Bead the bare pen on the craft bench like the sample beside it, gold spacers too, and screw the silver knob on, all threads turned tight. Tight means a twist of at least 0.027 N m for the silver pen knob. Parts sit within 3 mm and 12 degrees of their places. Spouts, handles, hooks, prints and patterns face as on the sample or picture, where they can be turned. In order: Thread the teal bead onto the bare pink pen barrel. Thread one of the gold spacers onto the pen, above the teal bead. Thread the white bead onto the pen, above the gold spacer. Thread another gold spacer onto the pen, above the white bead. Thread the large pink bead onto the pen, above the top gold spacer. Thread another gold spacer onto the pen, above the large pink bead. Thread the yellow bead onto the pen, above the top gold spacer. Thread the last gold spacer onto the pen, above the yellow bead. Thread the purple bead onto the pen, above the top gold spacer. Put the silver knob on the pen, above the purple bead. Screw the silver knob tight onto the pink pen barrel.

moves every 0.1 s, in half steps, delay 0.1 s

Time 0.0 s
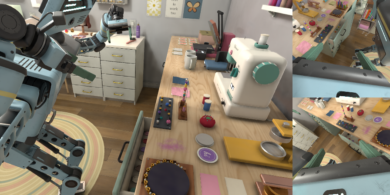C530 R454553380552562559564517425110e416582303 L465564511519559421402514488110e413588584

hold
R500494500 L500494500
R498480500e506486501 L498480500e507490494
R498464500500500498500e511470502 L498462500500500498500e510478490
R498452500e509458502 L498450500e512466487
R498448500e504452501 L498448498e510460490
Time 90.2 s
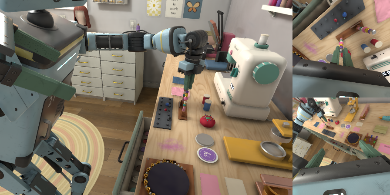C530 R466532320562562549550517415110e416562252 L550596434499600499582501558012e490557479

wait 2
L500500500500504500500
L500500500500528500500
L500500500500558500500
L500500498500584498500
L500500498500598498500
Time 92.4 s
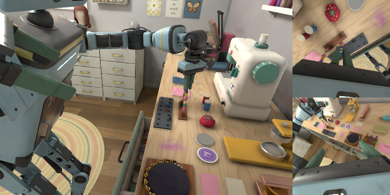C530 R466532320562562549550517415110e416562252 L550596434500600498410499457012e490554481

L500500500500606500500
L500500500502606500500
L500500500500606498500
L500500500500608498500
L500500500500608500500
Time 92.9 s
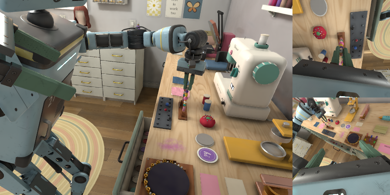C530 R466532320562562549550517415110e416562252 L550596434500600498416501554012e490554481

L500500500500606500500
L500500500500606498500
L500500500500606498500
L500500500500604500500
L500500500500590500500
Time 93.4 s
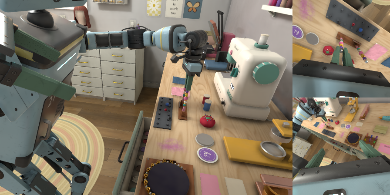C530 R466532320562562549550517415110e416562252 L550596434499600498501502600012e490553481

L500500500502572500500
L500500500502542500500
L500500500500514500500
L500500500
hold
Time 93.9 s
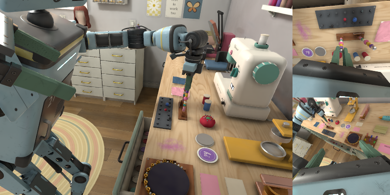C530 R466532320562562549550517415110e416562252 L550596433499600499544501590012e490553480

L500500500500500500512
hold
hold
hold
L500500500500494500500
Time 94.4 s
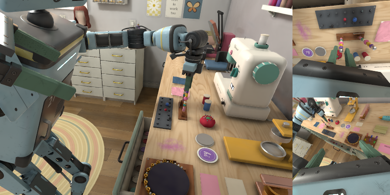C530 R466532320562562549550517415110e416562252 L550596433499600499544502590024e490553480

L500500500500470500500
L500500500500442500500
L500500500500418500500
L500500500500402502500
L500500500500396502500
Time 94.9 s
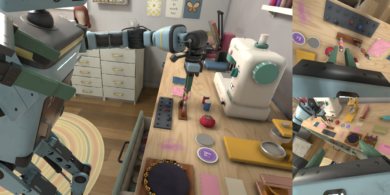C530 R466532320562562549550517415110e416562252 L550596434499600499496501600024e490553480

L500500500500392500500
L498500500500394500500
L498500500498394502500
L500502500498394502500
L500502500500392500500
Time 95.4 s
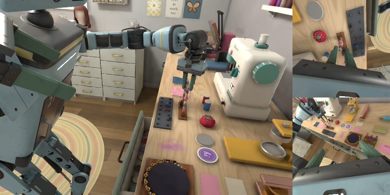C530 R466532320562562549550517415110e416562252 L550596434499600498413500550024e490554480

L500500500500392500500
L500498500500394500500
L500500500500394502500
L500500500500394502500
L500500498500392502500
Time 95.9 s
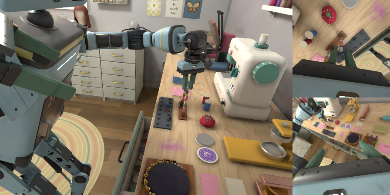C530 R466532320562562549550517415110e416562252 L550597434500600499412499453024e490554481

L500500498500392500500
L500500500500392500500
L500500502500394500500
L500502500500394502500
L500502498498394502500
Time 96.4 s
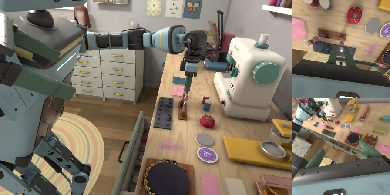C530 R466532320562562549550517415110e416562252 L550597434500600499493499400024e490555480

L500500500498392500500
L500500502500392500500
L500500500500394502500
L500500498500394502500
L502500500500394502500
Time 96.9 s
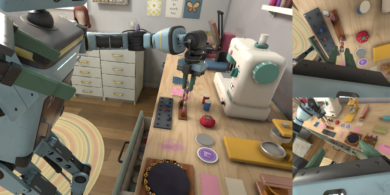C530 R466532320562562549550517415110e416562252 L550597433500600499581500441024e490556480

L502500500500394502500
L500500500500394500500
L500500500500396500500
L500500502498410502500
L500500500498426502500
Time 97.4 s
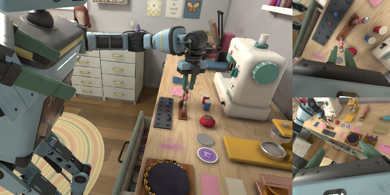C530 R466532320562562549550517415110e416562252 L550597433500600499594501535024e490557479

L500500500500458500500
hold
L500500500500498500500
L500500500500500500496
hold
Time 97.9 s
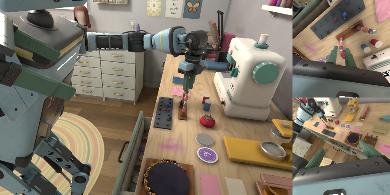C530 R466532320562562549550517415110e416562252 L550597433499600499581501558024e490558479

hold
L500500500500500500496
hold
L500500500500500500496
hold
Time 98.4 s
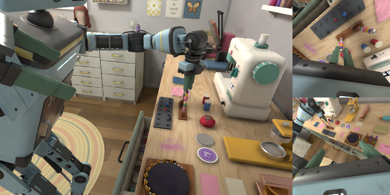C530 R466532320562562549550517415110e416562252 L550597433499600499581501558012e490558479

L500500500500500500497
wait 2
L500500500500506500500
L500500500500530500500
L500500500500558500500
L500500500500582498500
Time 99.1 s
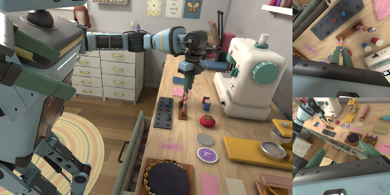C530 R466532320562562549550517415110e416562252 L550597433499600499587501550012e490557479

L500500500500598498500
L498500500502606500500
L500500500502606500500
L500500500500608498500
L500500500500606498500
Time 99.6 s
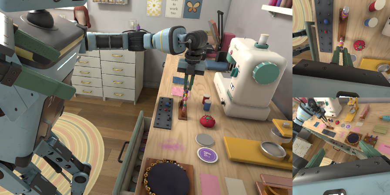C530 R466532320562562549550517415110e416562252 L550597433499600500593500463012e490556479

L500500502500606498500
L500500500500606498500
L500500500502608498500
L500500500502608498500
L500500500500608500500
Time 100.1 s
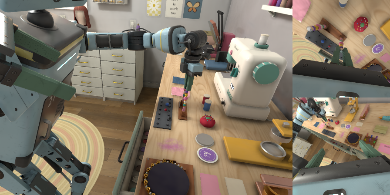C530 R466532320562562549550517415110e416562252 L550597433500600499518499402012e490555480

L500500500500608500500
L500500500500606498500
L500500502500606498500
L500500502502608498500
L500500500502608498500
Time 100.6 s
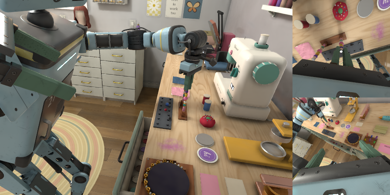C530 R466532320562562549550517415110e416562252 L550597434500600498427499432012e490555481

L500500500500606500500
L500500500500608500500
L500500500500606498500
L500500500500606498500
L500500500502608498500
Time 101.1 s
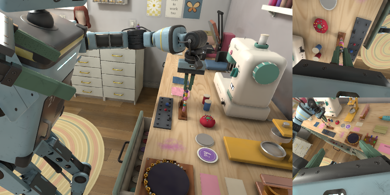C530 R466532320562562549550517415110e416562252 L550597434500600498403500526012e490554481

L500500500502608498500
L500500500500608500500
L500500500500606500500
L500500500502606498500
L500500500502604498500
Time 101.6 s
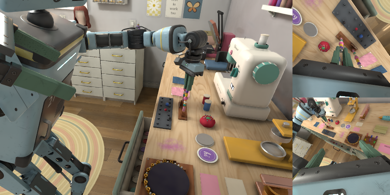C530 R466532320562562549550517415110e416562252 L550597434499600498471502596012e490553481

L500500500500592500500
L500500500500572500500
L500500500500540500500
hold
L500500500500502500500
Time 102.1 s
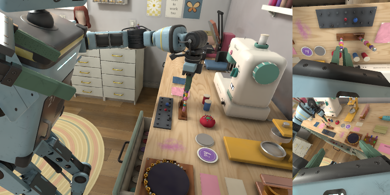C530 R466532320562562549550517415110e416562252 L550597434499600498543502590012e490553480

hold
L500500500500500500512
hold
hold
hold
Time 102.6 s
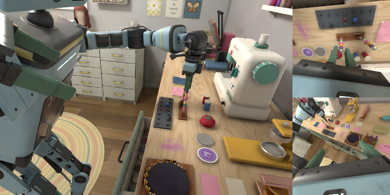C530 R466532320562562549550517415110e416562252 L550597434499600498544502590024e490553480

L500500500500494500500
L500500500500470500500
L500500500500442500500
L500500500500418502500
L500500500500402502500
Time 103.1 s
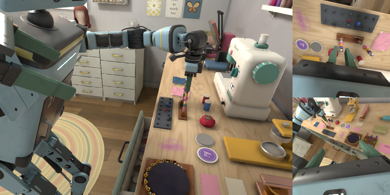C530 R466532320562562549550517415110e416562252 L550597434500600498514502599024e490553481

L500500500500396502500
L500500500500394500500
L500500500500392500500
L500500500498394500500
L500500500498394502500
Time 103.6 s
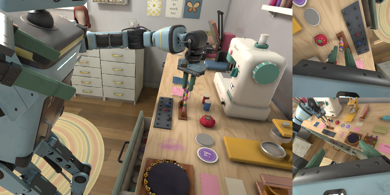C530 R466532320562562549550517415110e416562252 L550597433500600499425501566024e490554480

L500500502500392502500
L500500500500392502500
L500500500500392500500
L500500500500394500500
L500500500500394500500
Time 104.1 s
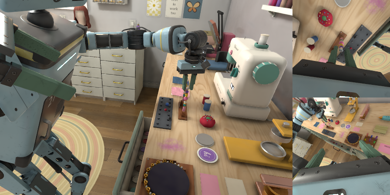C530 R466532320562562549550517415110e416562252 L550597434500600499404500472024e490554480

L500500498500392502500
L500500498498394502500
L500500500500394500500
L500500502500392500500
L500500500500392500500
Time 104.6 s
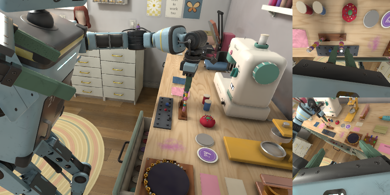C530 R466532320562562549550517415110e416562252 L550597434500600499473499404024e490555480

L500500500500394502500
L500500498500394502500
L500500500500394500500
L500500500500394500500
L500500500498392500500
